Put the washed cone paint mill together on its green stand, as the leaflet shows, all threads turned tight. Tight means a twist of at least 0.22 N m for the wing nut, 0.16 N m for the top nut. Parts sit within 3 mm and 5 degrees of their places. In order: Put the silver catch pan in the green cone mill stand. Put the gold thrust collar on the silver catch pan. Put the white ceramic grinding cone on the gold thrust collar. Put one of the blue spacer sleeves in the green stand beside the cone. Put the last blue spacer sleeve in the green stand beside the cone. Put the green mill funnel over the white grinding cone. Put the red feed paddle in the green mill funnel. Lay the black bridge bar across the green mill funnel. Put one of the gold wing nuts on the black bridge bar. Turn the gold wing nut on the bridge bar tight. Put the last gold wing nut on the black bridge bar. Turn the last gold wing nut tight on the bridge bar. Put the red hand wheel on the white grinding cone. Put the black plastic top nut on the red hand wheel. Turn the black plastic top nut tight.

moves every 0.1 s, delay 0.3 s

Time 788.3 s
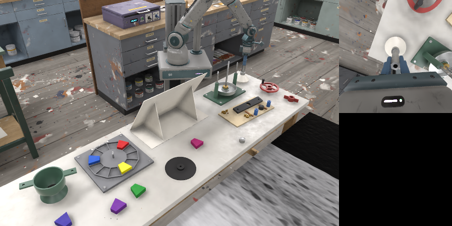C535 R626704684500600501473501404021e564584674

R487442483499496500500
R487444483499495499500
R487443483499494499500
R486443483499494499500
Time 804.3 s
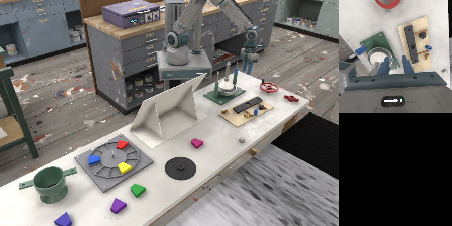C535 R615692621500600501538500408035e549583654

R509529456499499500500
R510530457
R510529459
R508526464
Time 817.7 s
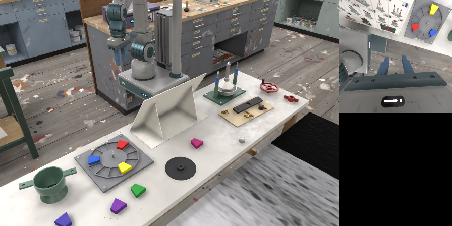C535 R444643552500600500453500411035e458568635

B563498471
B558498472
B553498476
B546499480
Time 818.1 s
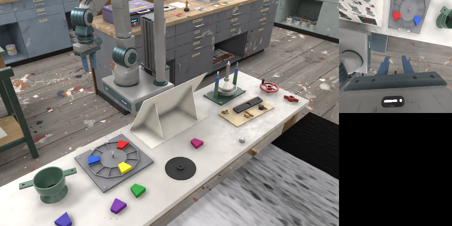C535 R409643533500600500444500417035e435568616

B539499483
B531499486
B524499488
B516500494
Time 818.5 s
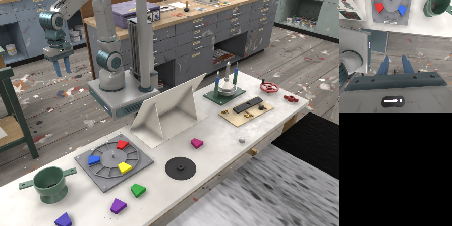C535 R383643522500600500438500422035e416568604

B508500498
hold
hold
hold
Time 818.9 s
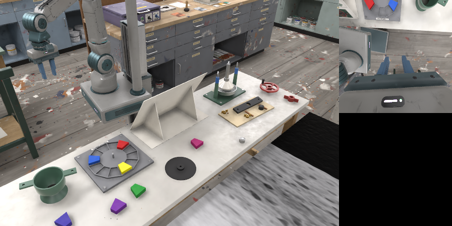C535 R371643518500600500435500424035e406568598

hold
R500508490500498500500 B500500500
R501516480500496500500
R501524471500491500500
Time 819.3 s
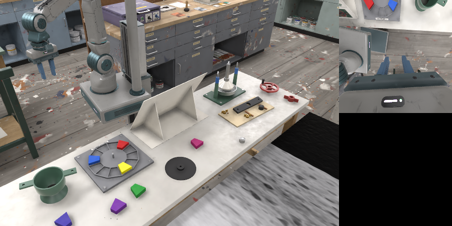C535 R371642518500600500435500424035e406568598

R501526469500486500500
R500528469500482500500
R500528468500482500490
R501529468500482500500
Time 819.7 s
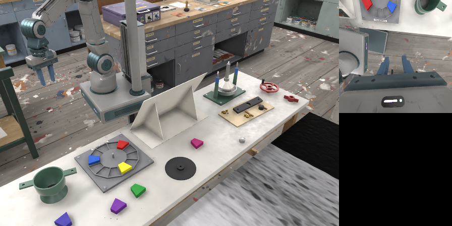C535 R371648511500600500440500420035e401569592

R501529468500482500500
R501530468500482500500
R500531468499482500500
R501532468499482500500
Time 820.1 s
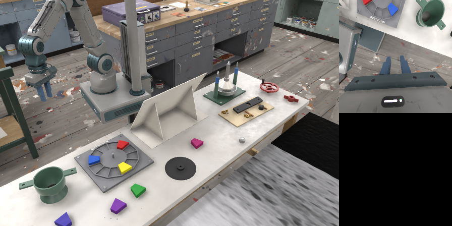C535 R372660498500600501463501407025e391572579

R501532469500482500500
R501533468500482501500
R501533468499482501500
R501534468499482500500
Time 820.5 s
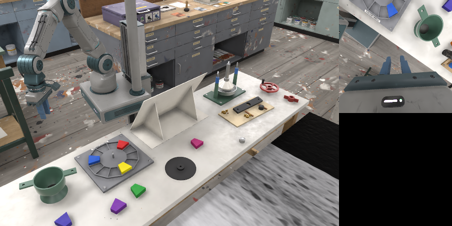C535 R372673484500600500488500401025e382579565

R501534469500483500500
R500536468500483500500
R501535469500483500500
R501531473499487500500
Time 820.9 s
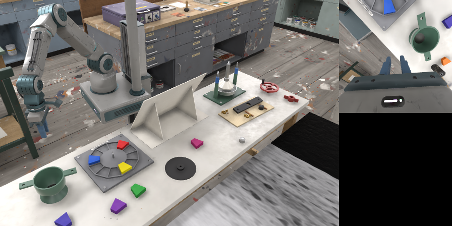C535 R373687471500600500515500401025e376589550

R501525478499492500500
R501517485
R500511490
hold
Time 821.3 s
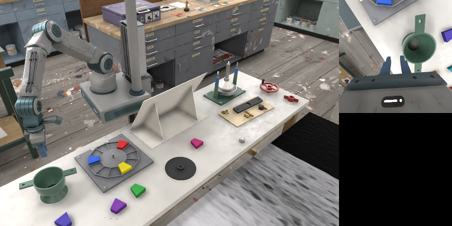C535 R374702458500600501536501407025e372603537

R500501499
R500500500500499500500
hold
R500500500500500500500
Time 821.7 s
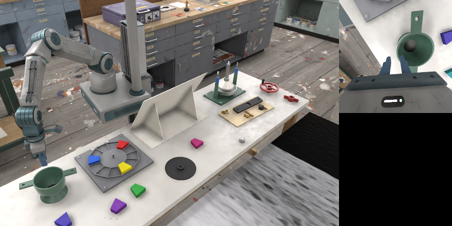C535 R374707454500600500539500408025e371608533

hold
hold
hold
hold
R502511499
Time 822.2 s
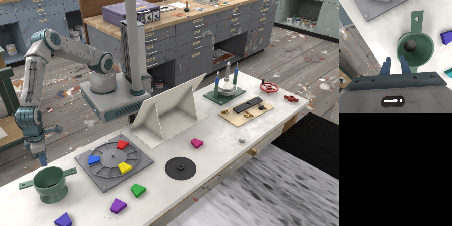C535 R374707454500600500540500408025e371608533

R505522497499500499500
R504526497
R502521499
R500512501
hold
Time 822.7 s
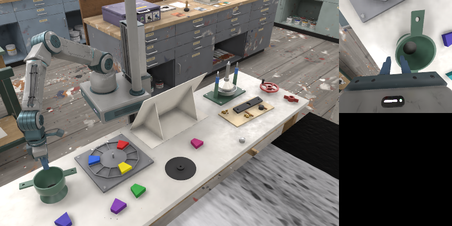C535 R375713453501600500539499408025e371611531

hold
R500500500500500500474
hold
hold
R500500501
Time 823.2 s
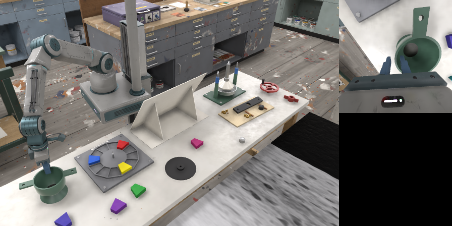C535 R375717453501600499539499408025e371613529

hold
hold
R500485504
R501469508502501500500
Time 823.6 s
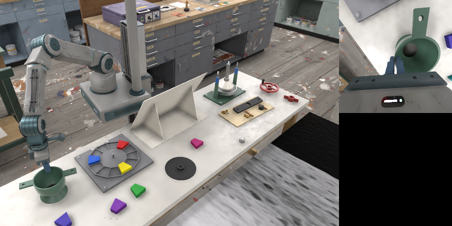C535 R375717453501600498540498408005e371613529

R505456516500503500500
R508451526498505500500
R509450533498507500500
R510451534499508500500
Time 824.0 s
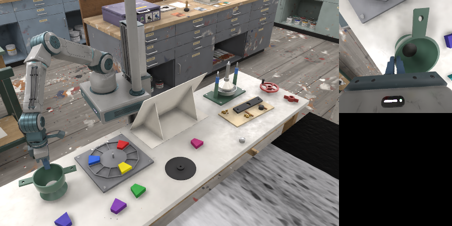C535 R375712454501600501539500408005e371610532

R509453534499508500500
R510454534498509499500
R510454536498509499500
R510454536499509500500
